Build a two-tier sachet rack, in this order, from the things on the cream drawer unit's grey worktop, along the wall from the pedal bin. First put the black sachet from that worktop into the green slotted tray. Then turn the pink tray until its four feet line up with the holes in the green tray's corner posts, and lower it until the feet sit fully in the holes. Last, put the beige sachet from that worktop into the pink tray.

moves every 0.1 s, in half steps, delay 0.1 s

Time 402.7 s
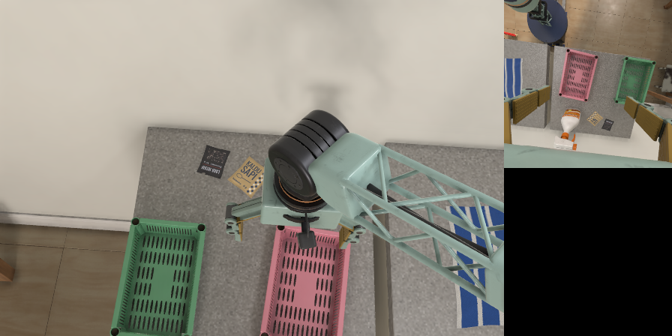C564 R522748335500600500400500507176e597621255

hold
B505500500
B515500500
B525500500
B527500500
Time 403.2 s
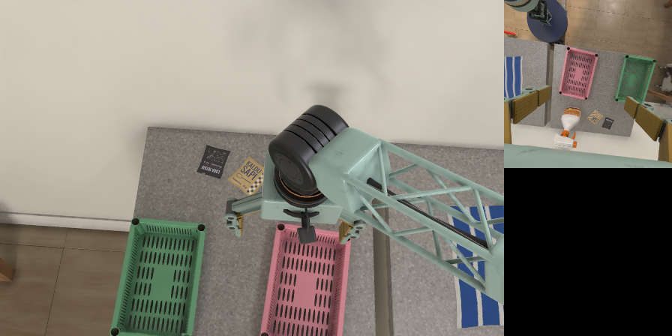C564 R522748340500600501400500507176e598621260

B517500500
hold
hold
hold
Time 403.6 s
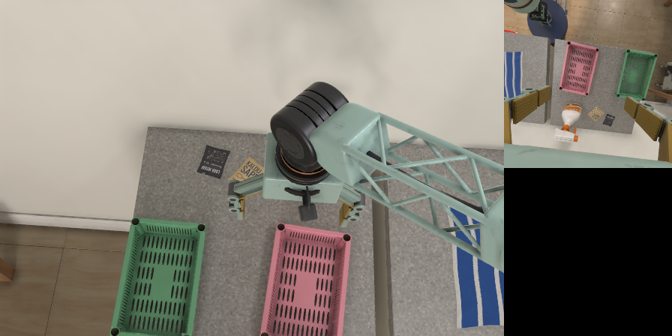C564 R522748345500600500400500507176e598621266

hold
hold
hold
R491516516500502500494
R481534533500502500484
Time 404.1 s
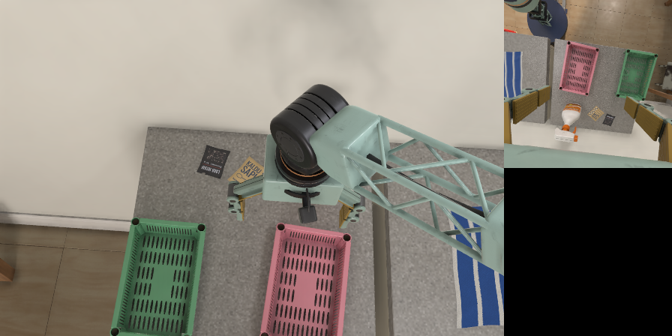C564 R522749345500600500400500507176e597622266

R469556554500504500500
R465566563502506500473
R460572570504506501500
R458574570504506501486
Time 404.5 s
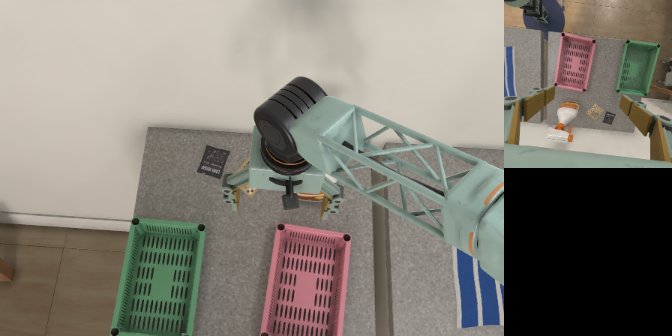C564 R516761357501600500401501511149e588633278

R458574572504506501500
R456576573505506503487
R458576572505504503500
R458572572507504503487
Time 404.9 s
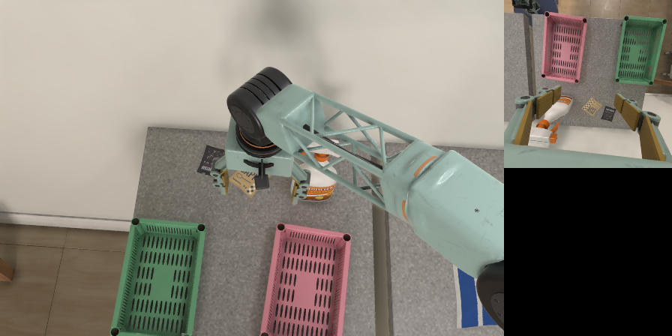C564 R508775370502600500401502515129e580646289

R458574572507506503500
R458574572507506503487
R458574572507506503500
R458576572507506503487
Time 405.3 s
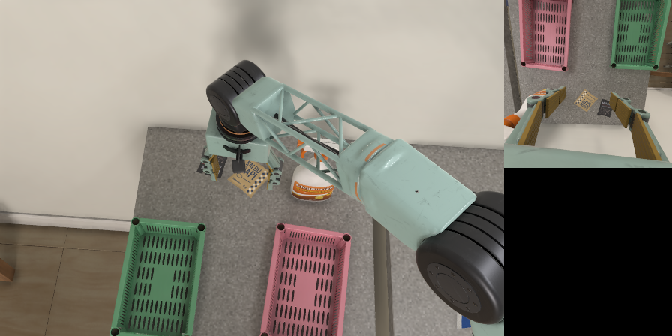C564 R498792388502600501402502519106e568671305

R458576572507506503500
R458576572507506503487
R459576568507506505500
R463576563507504505489
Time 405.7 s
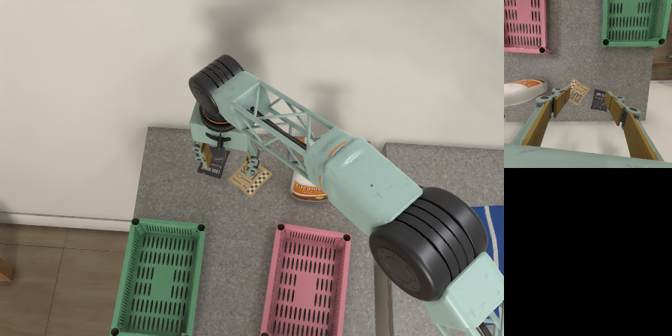C564 R490806401503600502403502524086e562690313

R465576557507504503500
R468580550507504503500
R477570536505504503500
R486552521
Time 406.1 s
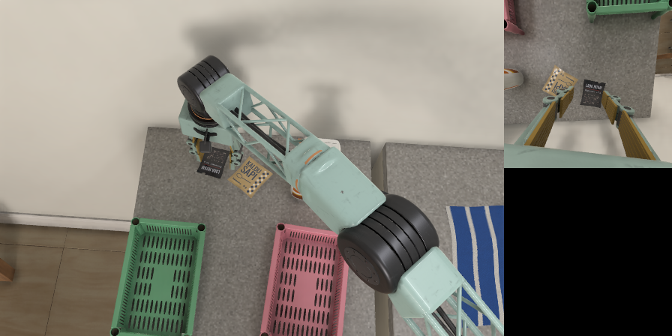C564 R483823413503600503404502527075e556717322

R492530512
R497512505
hold
hold
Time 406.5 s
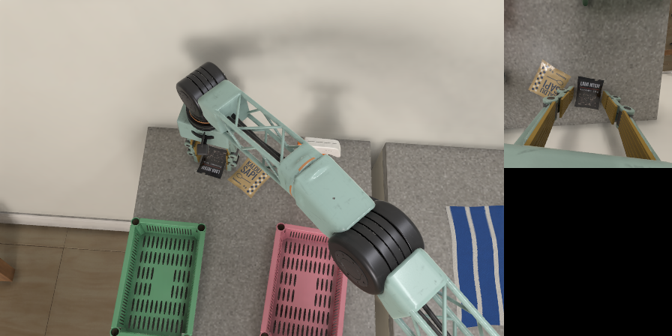C564 R481831416502600504404501528075e555727323

R500490498502496500500
R501482496500492500500
R503480495500482500500
R505488495500470500500
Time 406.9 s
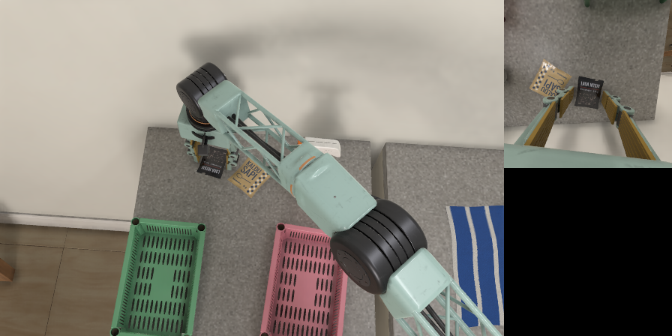C564 R481829415501600505403500525075e555723323

R504494491498464500500
R506494490498464498503
R505494493498466498500
R504496491498466500500
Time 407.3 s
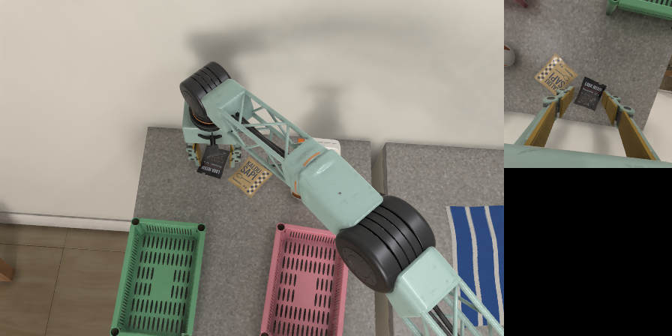C564 R482827414501600504400501500075e556717322

R506500490500464500500
R508500488500464498500
R506498489498466498500
R508500490498466498503
